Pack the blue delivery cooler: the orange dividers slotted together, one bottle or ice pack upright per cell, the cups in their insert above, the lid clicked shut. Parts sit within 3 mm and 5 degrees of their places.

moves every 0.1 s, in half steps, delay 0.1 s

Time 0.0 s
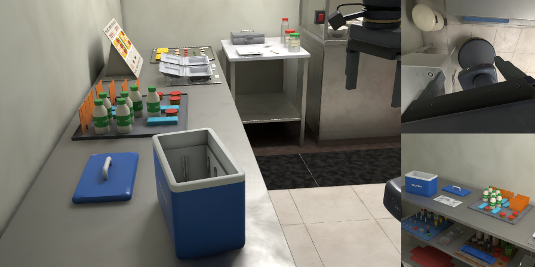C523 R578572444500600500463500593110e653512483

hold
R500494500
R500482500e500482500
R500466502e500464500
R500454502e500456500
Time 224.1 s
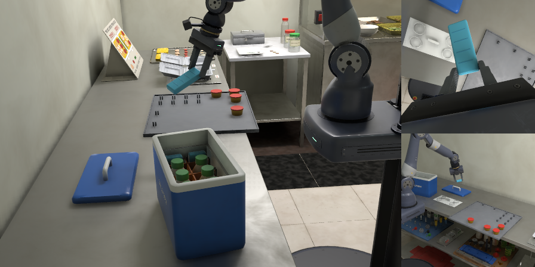C523 R495597589467594503436475573046e581493565

R505486391506476491500
R505488393506478491500
R503488392504478493500
R503488390504476493500
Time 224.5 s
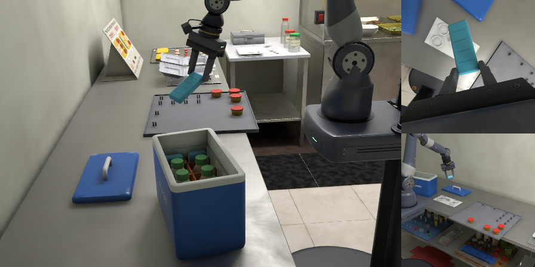C523 R496595566473596503423476559046e583492558

R505488391504476491500
R505488393504476491500
R505490393504474493500
R505490393502474492500
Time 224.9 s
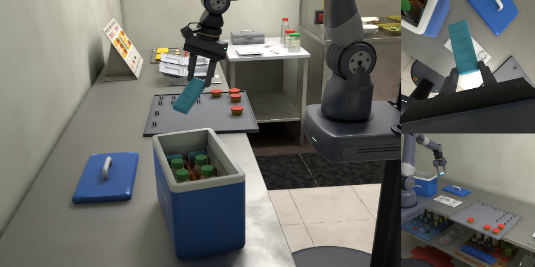C523 R496592542479598503412480543046e581493552

R505490391502474492500
R505492391502474492500
R505492393502474490500
R505492393502474490500
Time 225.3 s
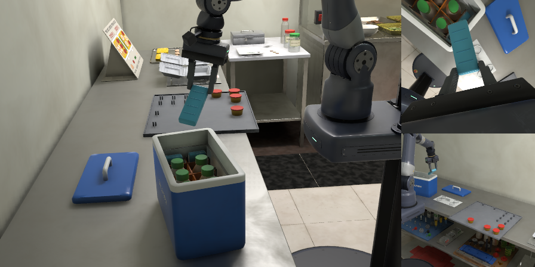C523 R497591518484599502404485525046e576496544

R505494393502474492500
R505496393502472492500
R505498391500470490500
R506502395500470490500
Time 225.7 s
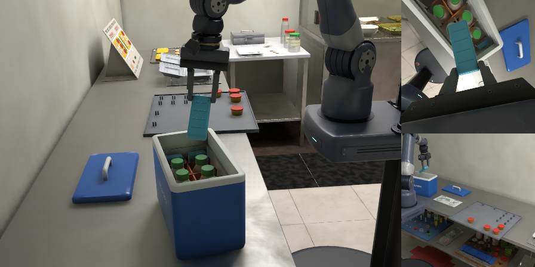C523 R498590494491600502400491504046e569501534

R506506397500468490500
R505512417498470489500
R505518448498476491500
R503514476499484496500
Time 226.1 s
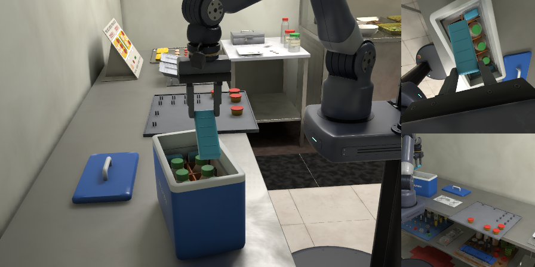C523 R499592474499600501402499482046e563508523

R502504492
R502500500498498500500
hold
hold
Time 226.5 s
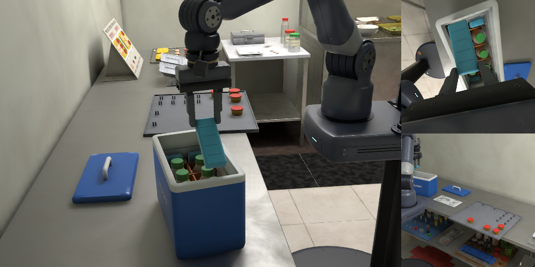C523 R499594472500600500403501477046e562509522

R504520501
R507540497
R510540490
R510524482
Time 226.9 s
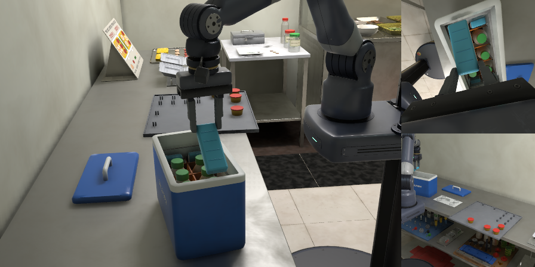C523 R500599471501600500403501477046e561510521

R512496472
R512470464
R513458460
R513462458
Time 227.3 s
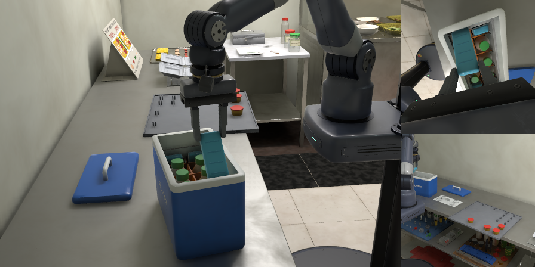C523 R502598465500600501403500477046e562512517

R514468454
R514472452
R514480454
R513486460
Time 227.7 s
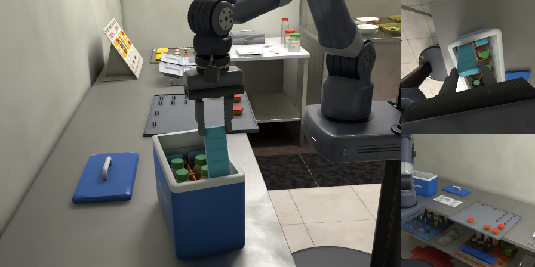C523 R504591454500600501403500477046e562514512

R507496477
R503500497
R500504510
R498506518
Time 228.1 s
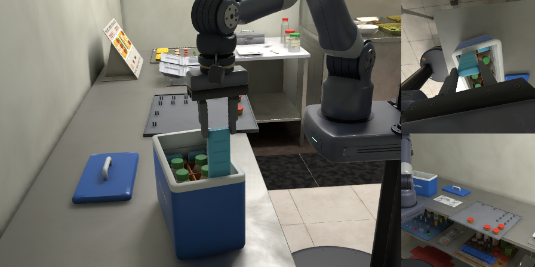C523 R505591450500600500403500477046e562515511

R499504516
hold
R502498502
hold
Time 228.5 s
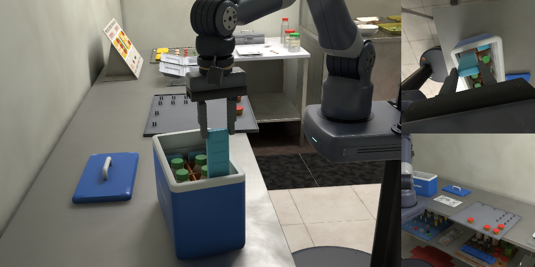C523 R505592452500600500403500477046e562515512

hold
hold
R501498504
R501498506
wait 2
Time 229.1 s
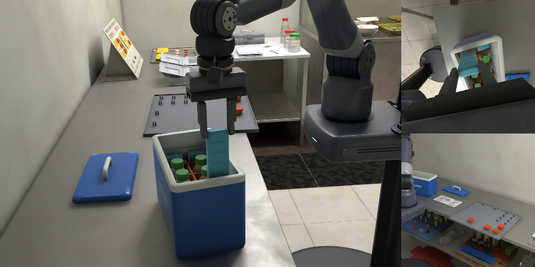C523 R505592453500600500403500477046e562515512

hold
R503522505498500500500
R503546507497500497500
R501564506
R499570504
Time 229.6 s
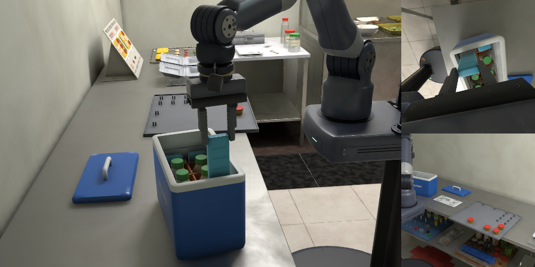C523 R505599453502600499403501477046e561516512

R502576502500500498500
R500574500
R500574502500500498500
R500566502498500498500
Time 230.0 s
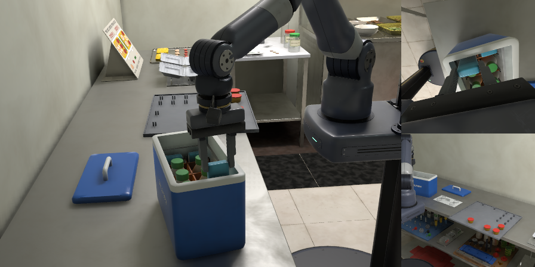C523 R505616453503600499403503477046e557522508

R502554502498500498500
R502538502500500498500
R502528502
R502524500
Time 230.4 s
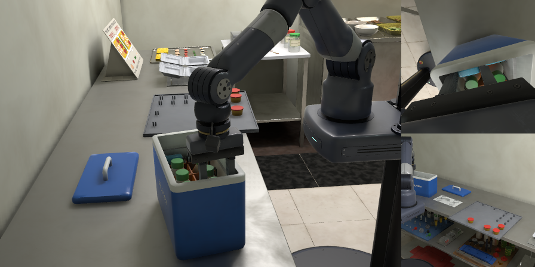C523 R505627453505600499403504477046e554526506

R502512500
R502502502
hold
hold
R502498502500500500504
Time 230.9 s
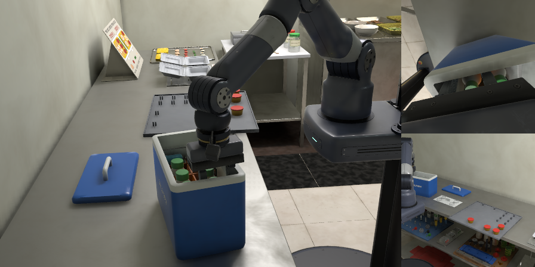C523 R505629453505600499403504477046e554527505

hold
hold
hold
R503484503
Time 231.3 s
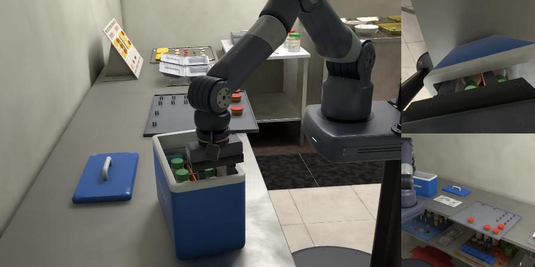C523 R504629453505600499403504477049e553527505

R503460503
R503436503
R503424503
R499424512
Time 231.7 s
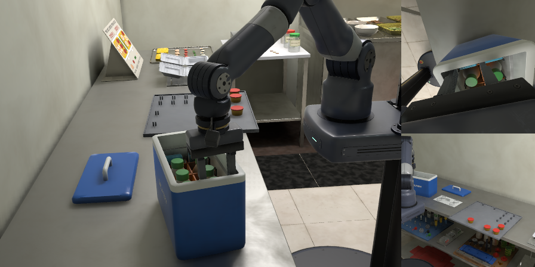C523 R505618453504600499403504477050e556522508

R495432532500502500500
R489446559500504500500
R485466587502506500500
R484484603502506500500
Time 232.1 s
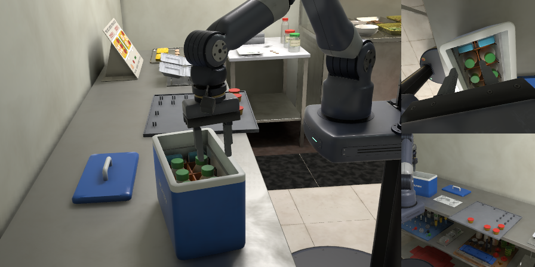C523 R502607465504600499402504480050e559514516

R483492609502506502500
R483498607500506502500
R483500609
R483502609502504500500
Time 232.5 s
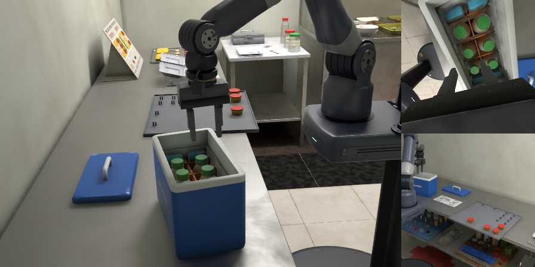C523 R499606488503600499401503484050e560507528

R483504607502506500500
R483508607502506502500
R481510608502504502500
R481512606502504502500
